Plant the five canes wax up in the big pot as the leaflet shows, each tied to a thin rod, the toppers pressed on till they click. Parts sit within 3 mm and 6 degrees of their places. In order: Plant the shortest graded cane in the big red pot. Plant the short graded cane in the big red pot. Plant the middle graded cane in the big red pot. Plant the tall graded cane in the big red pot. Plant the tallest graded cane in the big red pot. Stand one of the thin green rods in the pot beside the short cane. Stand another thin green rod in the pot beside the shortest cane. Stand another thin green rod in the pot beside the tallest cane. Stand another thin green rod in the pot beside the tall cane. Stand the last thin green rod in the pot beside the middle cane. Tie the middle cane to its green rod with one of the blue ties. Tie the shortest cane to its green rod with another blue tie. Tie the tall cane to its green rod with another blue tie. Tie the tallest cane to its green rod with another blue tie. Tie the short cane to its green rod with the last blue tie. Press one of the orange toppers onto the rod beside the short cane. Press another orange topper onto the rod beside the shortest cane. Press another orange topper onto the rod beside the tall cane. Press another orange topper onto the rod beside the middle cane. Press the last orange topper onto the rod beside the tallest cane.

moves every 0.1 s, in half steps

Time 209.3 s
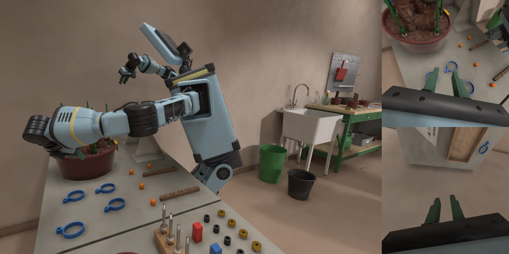C515 R375528638448576538440499420024e455510670 L392590440513570570598500482032e461541406

B494511500
hold
hold
hold
hold
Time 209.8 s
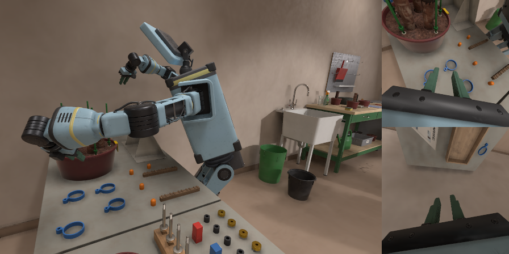C515 R376529637448576538440499420024e456510668 L393590439513571570598500482032e462541404

hold
hold
L502502499496508501500
L503506501492516502500
L505510503488524502500
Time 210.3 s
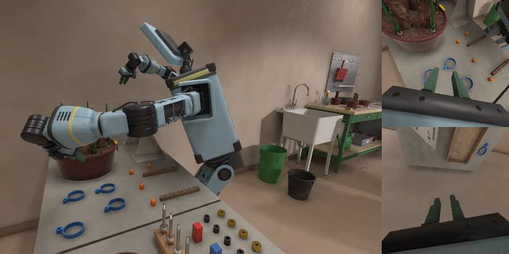C515 R376529636448576538440499420024e457510668 L393591439516572567597500477032e461541404

L505514503486530502500
L505514503485534505500
L507514502485536507500
L507514502486536509500
L504514501486536509500
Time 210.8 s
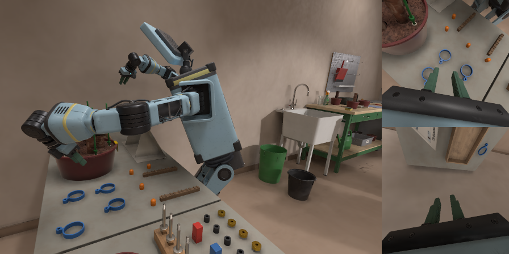C515 R376529636448576538440499420024e457510668 L395595439531582548584501446032e455540408

L504514501486536509500
L503514501487536511500
L503514501487534511500
L503512501487534513500
L503512501489536512500
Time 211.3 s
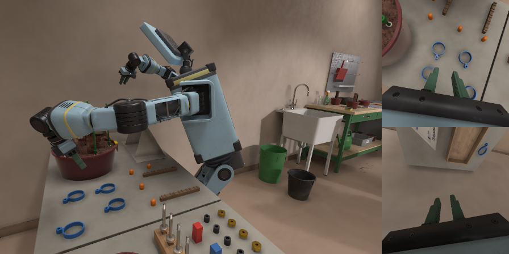C515 R376529636448576538440499420024e457510668 L396598439534589529564500423032e452540410

L501514502490536514500
L501514502490534514500
L501512502492534515500
L501512502494536514500
L499514503494536514500e507492496
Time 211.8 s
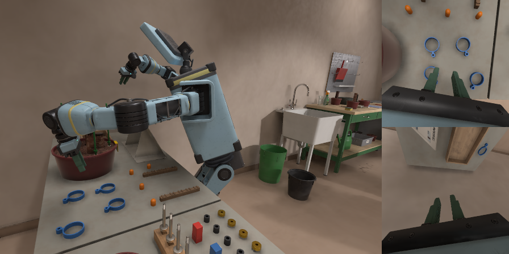C515 R376529636448576538440499420024e457510668 L396602440528595511535500406032e453539409

L499514503495534516500
L499510503497534516500
L499512504497534516500
L497512505499534517500
L497512505499534517500
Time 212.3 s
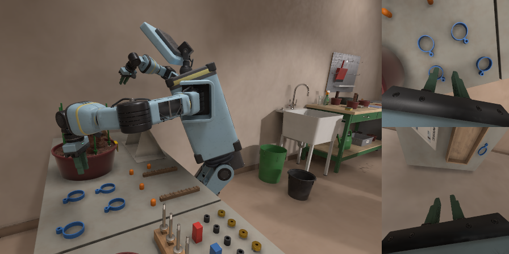C515 R376529636448576538440499420024e457510668 L395605441516599501504500400032e456539407

L497512505501536516500
L498512507501536516500
L498512507503534516500
L498512507503534516500
L498510507505534515500
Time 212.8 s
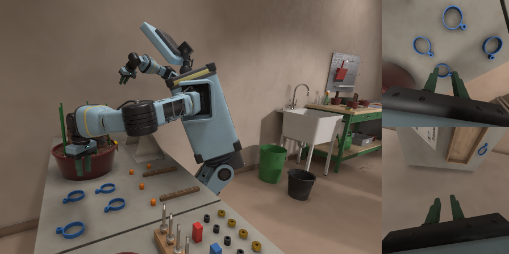C515 R376529636448576538440499420024e457510668 L395609443499600500468500405032e461540405

L499510509507534517500
L499512509507536517500
L499512509507536515500
L499510511509534514500
L499510511511534513500
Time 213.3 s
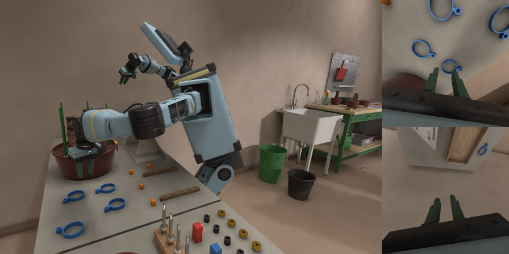C515 R376529636448576538440499420024e457510668 L395611445488599509442500419032e466541402

L499510511511534513500
L501510510511536513500
L501510510512536511500
L501510510514534510500
L501510510514534510500
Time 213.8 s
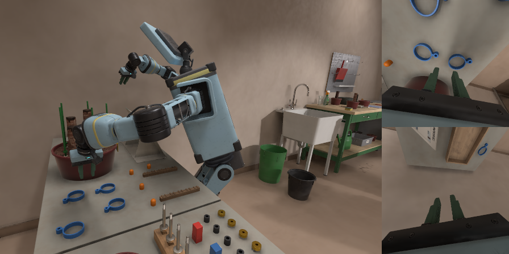C515 R376529636448576538440499420024e457510668 L395614448482595527417500445032e471542400

L502510512514534510500
L504510511515534508500e500500500
L504510511516536505500
L504510511516536505500
L506510513516536505500
